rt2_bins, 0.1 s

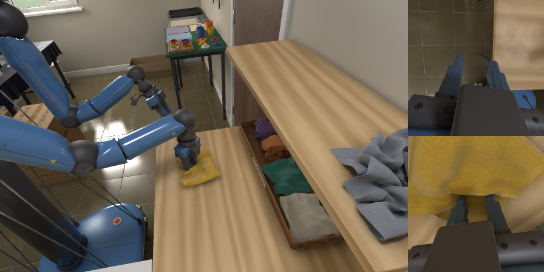R 565 11 17, -4 3 -100, -69 -73 0, 31. L 493 276 90, 41 -6 -91, -16 -99 0, 40. Base. Camera 590 -596 668, 5 76 -65, 99 -13 -8

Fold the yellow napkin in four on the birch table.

0 128 128 127 128 128 128 171 128 128 128 128 128 128 146 128 128 128
